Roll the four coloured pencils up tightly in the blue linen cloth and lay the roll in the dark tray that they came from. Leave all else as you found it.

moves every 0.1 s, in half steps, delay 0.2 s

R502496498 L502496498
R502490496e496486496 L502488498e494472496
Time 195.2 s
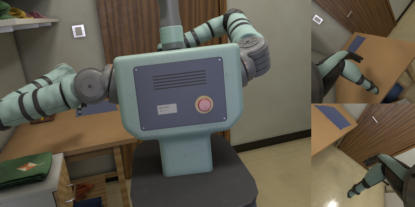C518 R502584555500600500496500600081t513490603i518589604m503590605e574516525 L410590530500600500504500400081t513510603i518411604m503411605e375560443

R502474496502500500500e490458486 L502472496502500500500e492424494
R502456496e486438480 L502456494e492392494
R502448494e488434478 L502450494e496388498
R502452496e488440480 L502452496e500396502
R502460500e486446484 L502458498e502402504
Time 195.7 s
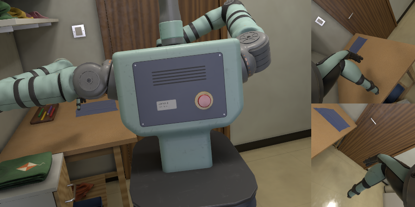C518 R502575555500600501496499600081t513490603i518589604m503590605e572504521 L410582530500600501504501400081t513510603i518411604m503411605e374539441

R502476502e486456488 L500472500e504408508
R502490502498500500500e488474492 L500488500498500500500e506430512
Re494492498 L500498500e504470508
R502500500 Le502498506
hold
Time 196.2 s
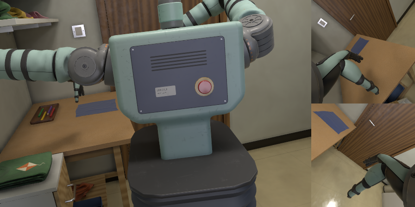C518 R502571555500600499496501600081t513490603i518589604m503590605e569494518 L409577530500600499504499400081t513510603i518411604m503411605e375519443

hold
hold
R502498494498502504500
R498504490492506512500
R492510484482514522500e512516506
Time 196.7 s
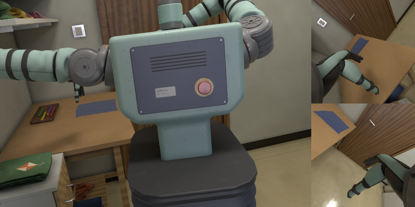C518 R502570555499600499497501600081t513490603i518589604m503590605e570494518 L409577530500600500504500400081t513510603i518411604m503411605e375519443

R488516478471522531500e516524508
R483516474461530541500e530536511 L502496496
R479512470451540551500e538546511
R475502471441550559500e548552509
R472490479433560567500e554562507
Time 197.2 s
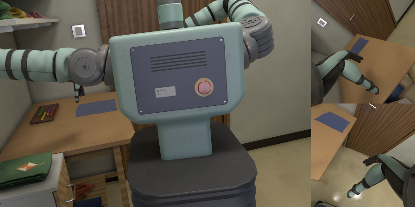C518 R496575548464590474515533593081t513490603i518589604m503590605e577502521 L409577530500600500504500400081t513510603i518411604m503411605e375520442

R474472495424572575500e562568501
R486458518414582580500e568576495
R505444546408590584500e576582486
R534438577400598586500e576582478
R572440605394604588500e579578466
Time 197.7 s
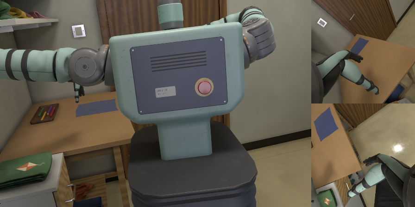C518 R489564551403518484513596527081t513490603i518589604m503590605e594520520 L410577530500600500504500400081t513510603i518411604m503411605e375520442

R615456628390608592500e579580456
R661478639390610594500e579576446
R705508634392612596500e577570436
R740536613396612598500
R762562583400610600500
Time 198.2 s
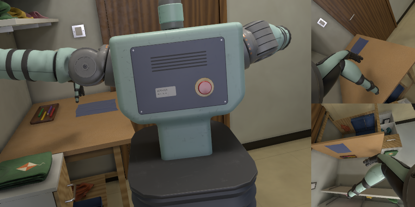C518 R525555589450481584423555467081t513490603i518589604m503590605e615538507 L410577530500600500504500400081t513510603i518411604m503411605e375520442

R771584545410610598500
R766594505420608594500e556530419
R751596467428604591500e550520421
R725590438438600585500
R696580420448596577500
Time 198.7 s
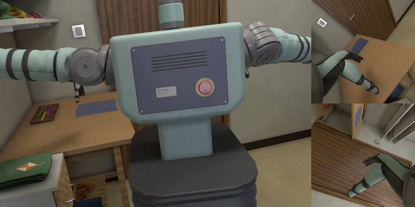C518 R599581598530555578419471552081t513490603i518589604m503590605e632546486 L410576530500600500504500400081t513510603i518411604m503411605e375519442

R664566411457588569500e527498443
R636552407463580561500e523492446
R608540410469572551500e519488456
R582528422475560542500e515488464
R561518433479550534500e511488472
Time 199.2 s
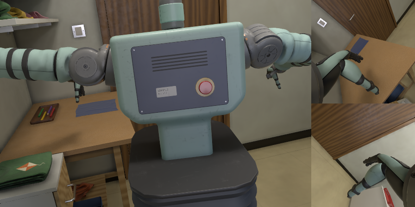C518 R641600573520595523503476597081t513490603i518589604m503590605e640544470 L410576530500600500504500400081t513510603i518411604m503411605e375519443

R545510447483538526500e506490480
R527504463490526518500
R514500476494516510500
hold
hold
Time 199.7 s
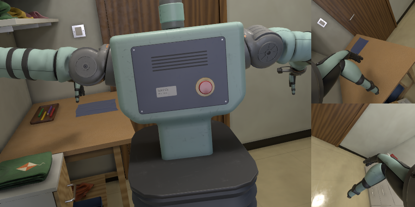C518 R652603560503600507537493593081t513490603i518589604m503590605e642541464 L410576530500600500504500400081t513510603i518411604m503411605e375519443

hold
hold
hold
R500494496
hold
hold
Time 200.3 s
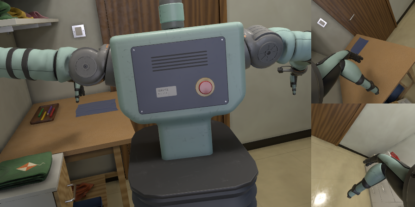C518 R652603560503600506538493592081t513490603i518589604m503590605e642541464 L410576530500600500504500400081t513510603i518411604m503411605e375519443

R498496498
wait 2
B501499502
B502496507
B503493512
B505490516
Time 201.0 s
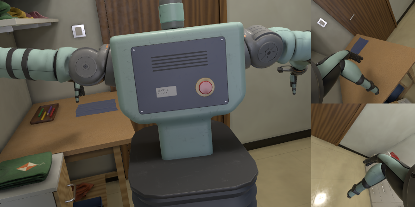C518 R651603561503600506537493593081t513490603i518589604m503590605e642541466 L409576529500600500504500400081t513510603i518411604m503411605e375519442

B507486521
B509483527
B511481532
B512478536
B513475540
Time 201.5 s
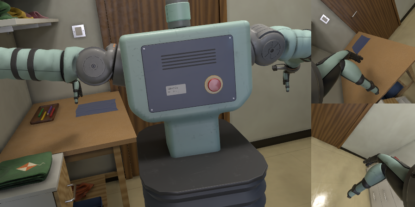C518 R647603576502600506530493595081t513490603i518589604m503590605e646541482 L409576525500600500512500401081t513510603i518411604m503411605e383519435

B515473545
B517471550
B518468554
B520465557
B521463561
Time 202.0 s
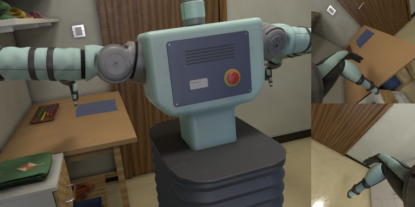C518 R635603607501600507513493599081t513490603i518589604m503590605e650541516 L408576516500600500529500404081t513510603i518411604m503411605e399519422

B522462565
B524460567
B525458570
B526456574
B527455576
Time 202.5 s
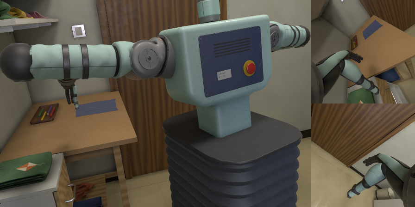C518 R608603646499600507489493599081t513490603i518589604m503590605e644541563 L411576503500600500551500414081t513510603i518411604m503411605e425519409

B527454578
B528453580
B529452581
B530451583
B530450584
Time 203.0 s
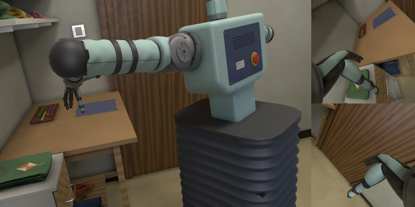C518 R564603684497600506460493591081t513490603i518589604m503590605e623541615 L418576489500600500574500433081t513510603i518411604m503411605e460519403

B530450585
B530450585
B530450585
B531449585
B531450585
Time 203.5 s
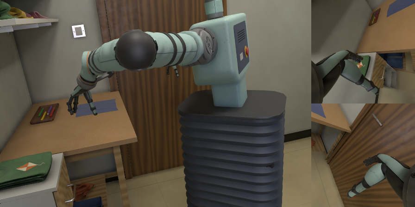C518 R506603708495600505433493574081t513490603i518589604m503590605e583541662 L430576476500600500592500461081t513510603i518411604m503411605e497519408

B530451584
B529451582
B529452581
B528453580
B527454578
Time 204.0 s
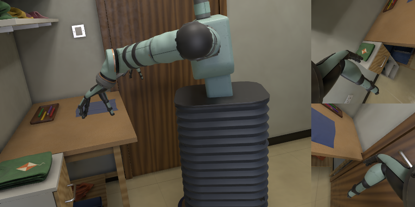C518 R443603712494600503413493548081t513490603i518589604m503590605e531541693 L445576468500600500600500492081t513510603i518411604m503411605e530519425

B527455576
B526457573
B524458570
B523460567
B522462564
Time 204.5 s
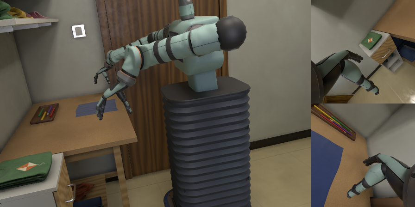C518 R388603698494600501402493521081t513490603i518589604m503590605e479541706 L460576466500600500598500521081t513510603i518411604m503411605e554519448

B521464560
B520466556
B518469552
B516471548
B515473544
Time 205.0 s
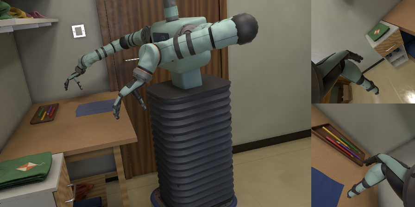C518 R348603676493600500400493498081t513490603i518589604m503590605e436541705 L472576466500600500590500543081t513510603i518411604m503411605e567519471

B513476540
B512479536
B510482531
B508484525
B507487520
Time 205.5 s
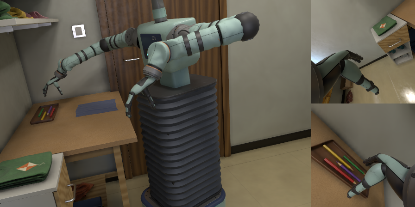C518 R325603656494600499402493482081t513490603i518589604m503590605e409541699 L480576469500600500582500557081t513510603i518411604m503411605e573519487

B505491516
B503494511
B502496506
hold
hold
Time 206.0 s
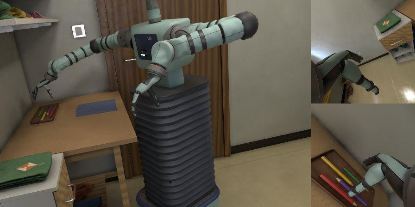C518 R317603647494600498403493476081t513490603i518589604m503590605e400541696 L483576470500600500579500562081t513510603i518411604m503411605e575519493

hold
hold
Ri499500500m500494500
Ri498500500m500472495
Ri496500500m501453477
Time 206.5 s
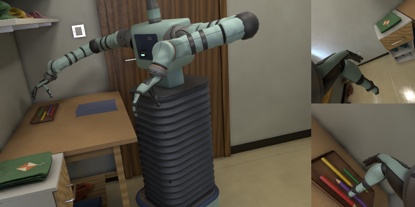C518 R316603647493600498403493476081t513490603i518589604m503588605e400541696 L483576470500600500579500562081t513510603i518411604m503411605e574519493

Ri496500500m502457464
Rm503477467
hold
Rm500498493
Rm500500495
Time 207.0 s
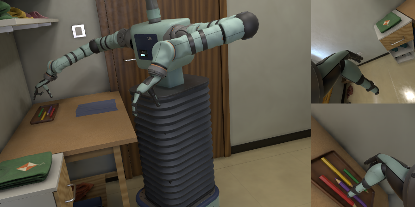C518 R316603647493600498403493476061t513489603i513588604m505537567e400541696 L483576470500600500579500562081t513510603i518411604m503411605e574519493

R502500498t500502501i500497501
R500518488500500498500t500508501i500492499m500500498
R500538476502502496500t500510498i500488493
R499544470502502494500t500512494i500488489
R499546470500502494500t500508494i500490488
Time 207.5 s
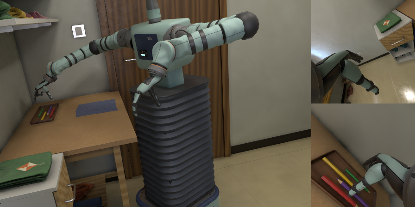C518 R316608644495600499403495476050t512495604i513578604m505537563e398545693 L483576470500600500579500562081t513510603i518411604m503411605e574519493

R501546470500502496500i500490493
R501542474502502496500t497497492i501490497
R502524484
Rt499500488i501494499
Rt499507492
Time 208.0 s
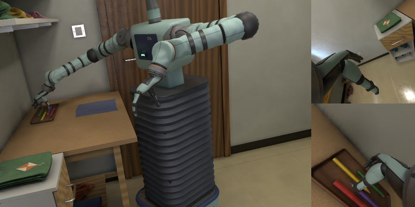C518 R316619637500600500402500478030t514507598i514562592m505537563e396554685 L483576470500600500579500562081t513510603i518411604m503411605e574519493

Rt500511495
Rt501511497i500499500
Rt501505499
hold
Rt500501500
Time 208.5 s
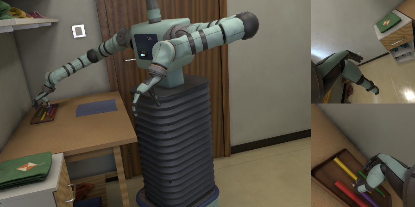C518 R316619637500600500402500478017t514518590i514558591m505537563e396554685 L483576470500600500579500562081t513510603i518411604m503411605e574519493

R502500500t500503500i500499500
R500524498i500500501
R500552496t500503499i500496499m500500499
R500552498t500501500i500499500m500500499
R502540500t500502500i500497499
R502526502t500500501i500501501m500500501
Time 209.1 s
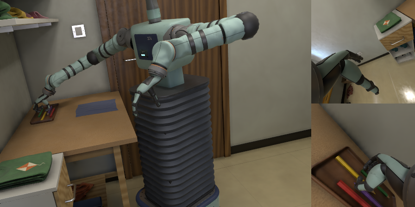C518 R316627636500600500402500478012t514521590i514556591m505537562e396560682 L483576470500600500579500562081t513510603i518411604m503411605e574519493

R502516502m500500501
R502506502
hold
hold
R502502500
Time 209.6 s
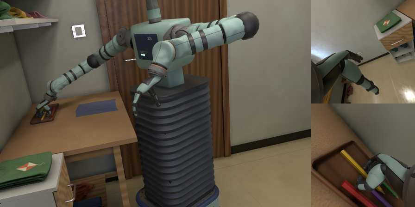C518 R316632636500600500402500478011t514522590i515556591m505536562e396562680 L484576470500600500579500562081t513510603i518411604m503411605e574519493

R502500500t501502500i500498501
Rt501505500i500496501
hold
R502500502i500495500
Rt500502500i501495500
hold
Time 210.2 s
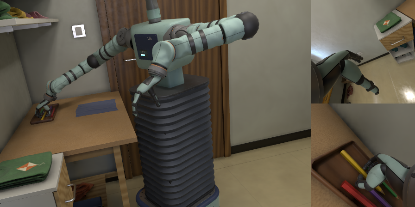C518 R316632636500600500402500478006t515526590i515553591m505536562e396562680 L483576470500600500579500562081t513510603i518411604m503411605e574519493

Rt500498500i500499500
Rt500501499i500498499m500500498
Rt500502498i500497498m500500497
hold
Rt500504499i500496499m500500497
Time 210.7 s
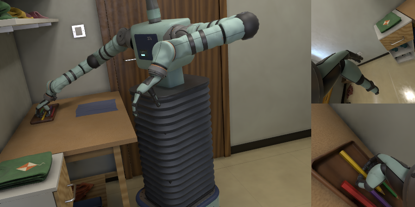C518 R316632636500600500402500478004t515526590i515550591m505537561e396562680 L483576470500600500579500562081t513510603i518411604m503411605e574519493

hold
Rm500500497
R502494500t501504498
R502476500i501496499m500500497
R506454502t501505498
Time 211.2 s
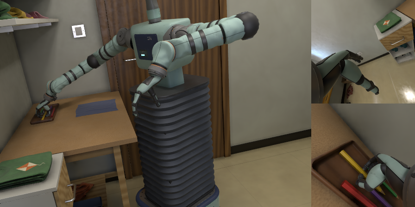C518 R316632636500600500402500478003t515527590i515549591m505537557e396562680 L483576470500600500579500562081t513510603i518411604m503411605e574519493

R530452511m500500498
R560464517500500498500m500501498
R584480524500502496500
R597494528500502494500
R603500530500502494500
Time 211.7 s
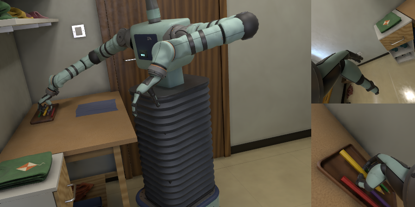C518 R325623639500600500402500478003t515528590i516548591m505537554e401554693 L483576470500600500579500562081t513510603i518411604m503411605e575519493

R605502530500502492500
R605502530
R605500530500500494500
R605500530500500492500e529446535
R607500530502502492500
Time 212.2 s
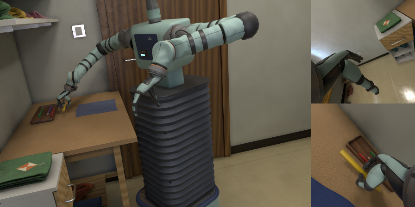C518 R353624647504600501402504480003t515528590i516548591m505538553e412543707 L483576470500600500579500562081t513510603i518411604m503411605e574519493

R605502530502502494500
R605502530500502494500
R605500530500502494500
R605500530502502494500
R605502532502502494500
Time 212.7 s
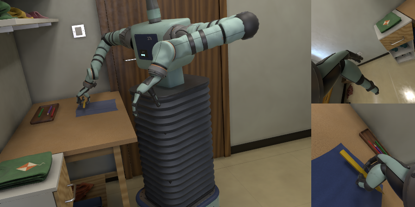C518 R381624655509600501402509481003t515528590i516548591m505538553e421532715 L483576470500600500579500562081t513510603i518411604m503411605e574519493

R597500530500500494500e548484523
R562498517500500496500
hold
hold
hold
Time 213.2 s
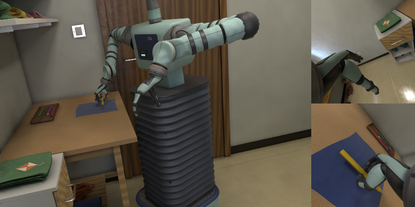C518 R404624661513599502402513482003t515528590i516548591m505538553e431530720 L484576470500600500578500562081t513510603i518411604m503411605e574519493

R500498502
R502502502
R510516500500498498500
R516532500500496498500
R510534500
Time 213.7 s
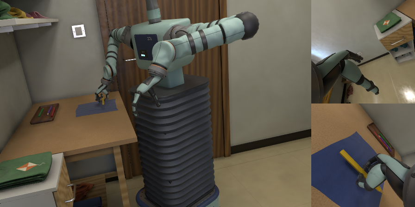C518 R404626661513599502403513482003t515528590i516548591m505538553e431532720 L484576470500600500579500562081t513510603i518411604m503411605e574519493

R506526500t500503499
R502512500t500501500i500499500
Rt500499500i500501500
R500498500t500499500
Rt500498500i500502500
